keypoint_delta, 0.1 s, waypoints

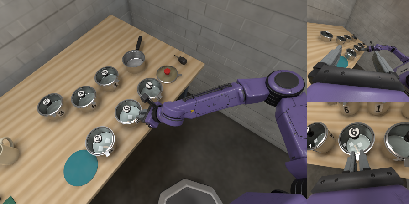R -99 675 289, -63 72 29, 41 0 91, 14. L -425 440 -126, 30 10 95, 90 -36 -25, 94. Camera 755, -6 88 46, 100 7 0

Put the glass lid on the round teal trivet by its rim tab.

R501501500506497516494497490 L500500500
